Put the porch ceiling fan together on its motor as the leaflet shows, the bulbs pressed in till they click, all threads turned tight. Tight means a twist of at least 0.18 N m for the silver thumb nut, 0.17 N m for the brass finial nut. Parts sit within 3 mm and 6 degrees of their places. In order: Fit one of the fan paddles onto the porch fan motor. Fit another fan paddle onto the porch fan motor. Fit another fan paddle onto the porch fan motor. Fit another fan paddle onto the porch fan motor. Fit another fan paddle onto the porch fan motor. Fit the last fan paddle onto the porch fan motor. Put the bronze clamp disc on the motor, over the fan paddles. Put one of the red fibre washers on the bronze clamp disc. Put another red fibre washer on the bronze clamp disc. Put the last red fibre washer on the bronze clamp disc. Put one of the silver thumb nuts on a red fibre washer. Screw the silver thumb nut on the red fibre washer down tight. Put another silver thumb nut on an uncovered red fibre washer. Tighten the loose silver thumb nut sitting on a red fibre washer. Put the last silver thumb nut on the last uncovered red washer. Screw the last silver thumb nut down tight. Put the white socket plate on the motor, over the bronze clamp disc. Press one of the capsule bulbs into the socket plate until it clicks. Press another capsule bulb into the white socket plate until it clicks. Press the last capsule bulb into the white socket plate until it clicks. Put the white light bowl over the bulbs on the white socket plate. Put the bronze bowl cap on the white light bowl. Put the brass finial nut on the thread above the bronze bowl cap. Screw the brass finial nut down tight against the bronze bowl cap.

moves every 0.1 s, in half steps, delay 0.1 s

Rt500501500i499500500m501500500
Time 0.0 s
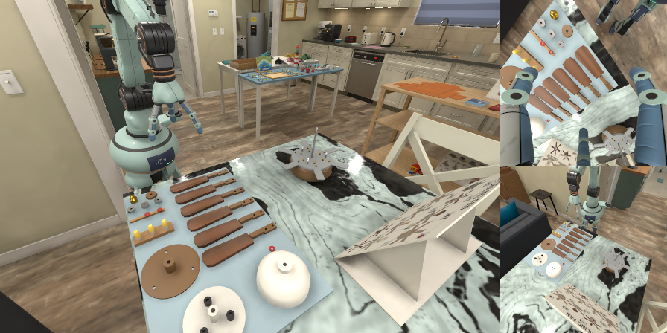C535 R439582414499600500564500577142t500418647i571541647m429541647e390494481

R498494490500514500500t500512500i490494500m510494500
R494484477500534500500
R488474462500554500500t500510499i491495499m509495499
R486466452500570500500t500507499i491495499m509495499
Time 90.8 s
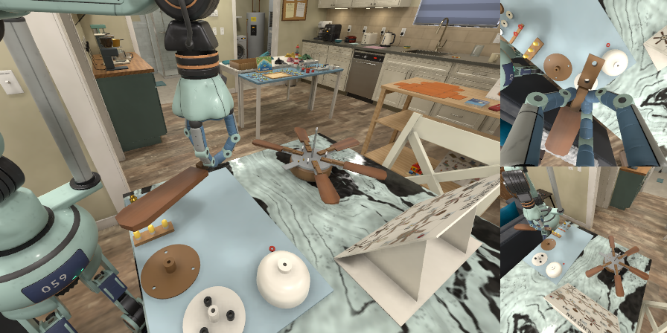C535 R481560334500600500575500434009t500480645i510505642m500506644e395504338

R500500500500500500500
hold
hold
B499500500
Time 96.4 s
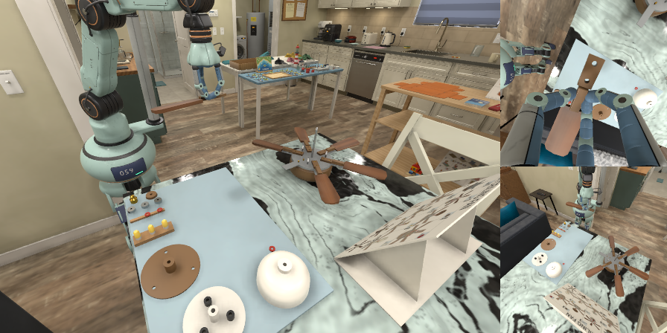C535 R467559425500600500549500413009t500480645i510505642m500506644e386503458

B509533493
B510535492
B511536492
B511537492
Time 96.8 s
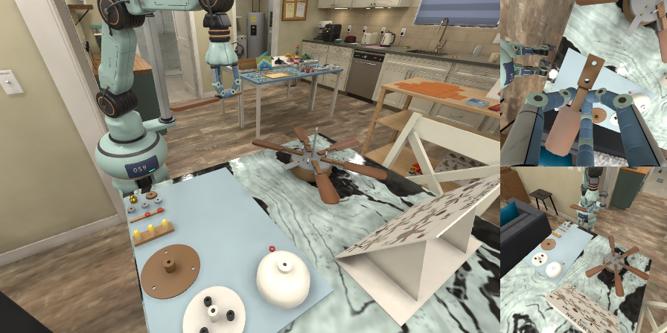C535 R480559429500600500547500412009t500480645i510505642m500506644e400503463

B510538492
B510538492
B511538492
B511536492
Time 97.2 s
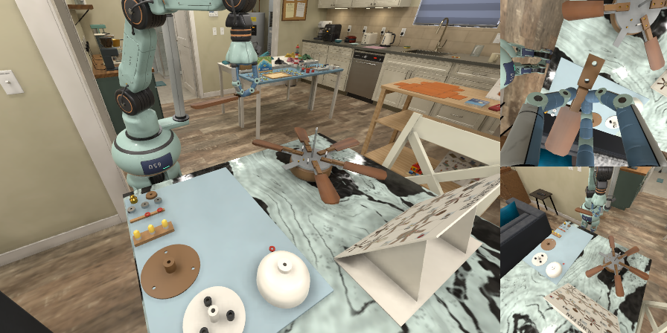C535 R495559432500600500545500410009t500480645i510505642m500506644e415503469

B511535493
B510534493
B509533493
B508531493
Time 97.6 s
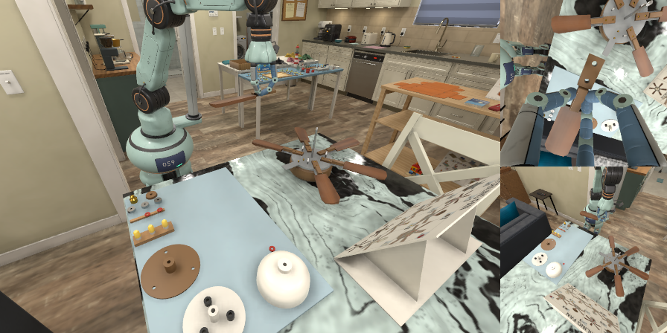C535 R509559435500600500543500409009t500480645i510505642m500506644e430503473

B508527494
B507524495
B506521496
B505518496
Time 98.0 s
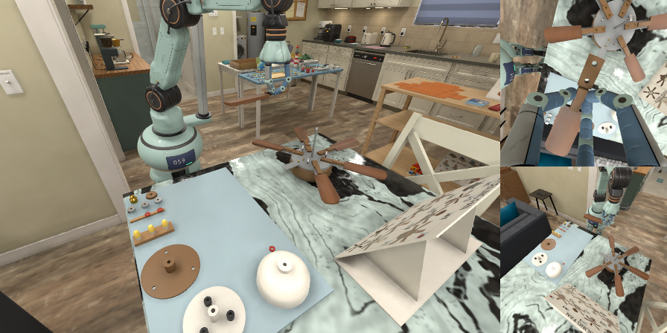C535 R520559437500600500541500409009t500480645i510505642m500506644e442503477

B504515497
B503511498
B502506499
B501502499
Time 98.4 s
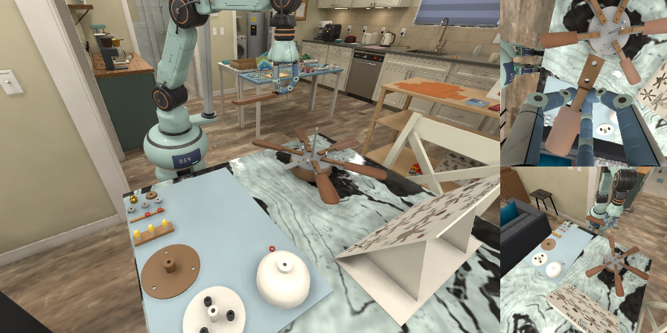C535 R525559438500600500540500408009t500480645i510505642m500506644e448503479

hold
hold
hold
hold
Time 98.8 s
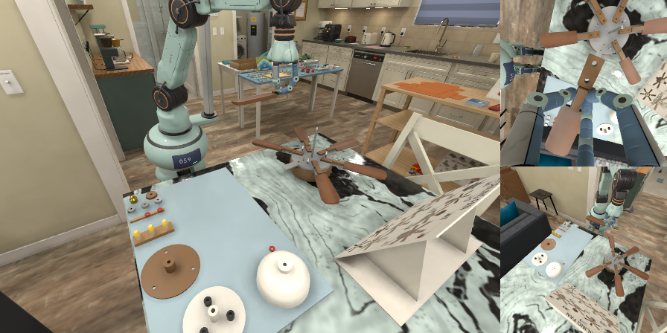C535 R525559438500600500540500408009t500480645i510505642m500506644e449503479

R511528495
R524560490
R535588485
R541602481
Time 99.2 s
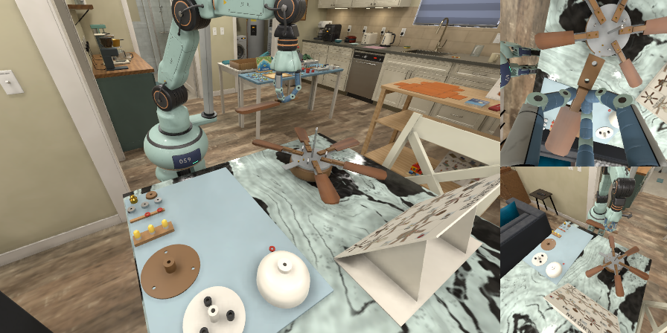C535 R528568436500600500540500408009t500480645i510505642m500506644e451505477

R543610481
R543610481
R543610481
R539608484500502498500
